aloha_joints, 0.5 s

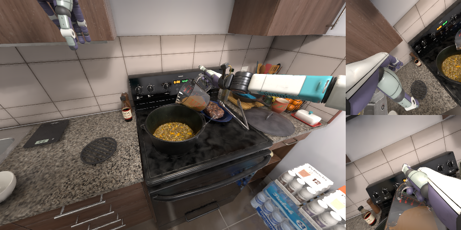R joints 99 71 -109 94 33 -5 127, 650 -319 1244, 50 76 -42, 86 -49 16, 0, tips 54 100 78, 21 36 73, 5 27 57, -11 25 49, -27 36 67. L joints 102 26 -53 95 67 -115 56, 516 81 1445, 0 0 -100, -100 0 0, 93, tips 15 10 122, 21 -103 119, 4 -105 123, -13 -106 119, -28 -102 98. Torso joints 551. Camera 115 -28 1475, 76 -25 -60, -31 -95 0
[1.781, 0.455, -0.933, 1.653, 1.171, -1.999, 0.982, 1.00, 0.015, 0.010, 0.122, 0.021, -0.103, 0.119, 0.004, -0.105, 0.123, -0.013, -0.106, 0.119, -0.028, -0.102, 0.098, 1.723, 1.240, -1.904, 1.648, 0.577, -0.082, 2.211, 0.00, 0.054, 0.100, 0.078, 0.021, 0.036, 0.073, 0.005, 0.027, 0.057, -0.011, 0.025, 0.049, -0.027, 0.036, 0.067, 0.551]

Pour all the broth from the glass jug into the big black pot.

[1.786, 0.455, -0.931, 1.652, 1.173, -2.002, 0.981, 1.00, 0.015, 0.010, 0.122, 0.021, -0.103, 0.119, 0.004, -0.105, 0.123, -0.013, -0.106, 0.119, -0.028, -0.102, 0.098, 1.851, 1.206, -1.999, 1.716, 0.710, -0.254, 2.002, 0.00, 0.054, 0.100, 0.078, 0.022, 0.036, 0.065, 0.005, 0.030, 0.054, -0.011, 0.027, 0.048, -0.027, 0.036, 0.064, 0.549]
